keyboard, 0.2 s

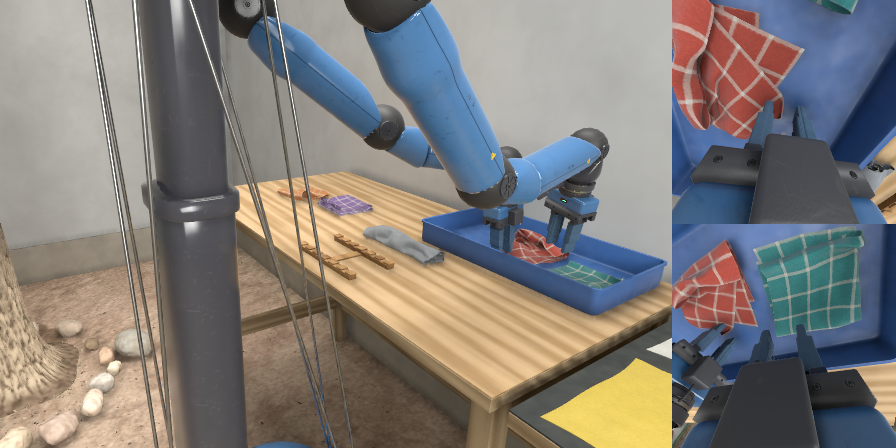R 505 387 1024, -2 99 16, 41 15 -90, 34. L 424 455 1151, 9 100 3, -82 9 -57, 29. Base. Camera 478, 0 32 95, 100 -1 0

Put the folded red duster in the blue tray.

L> f3 j1
